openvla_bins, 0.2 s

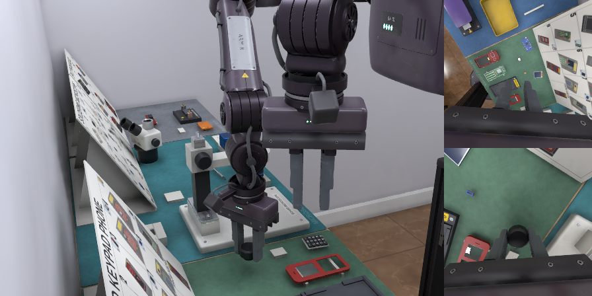R 52 200 931, 4 92 39, -77 -22 60, 34. L 107 60 576, 5 92 40, -99 -2 17, 20. Base. Camera 595, -4 -92 -39

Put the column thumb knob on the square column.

120 97 126 126 96 115 0 128 128 128 128 128 128 47 128 128 128
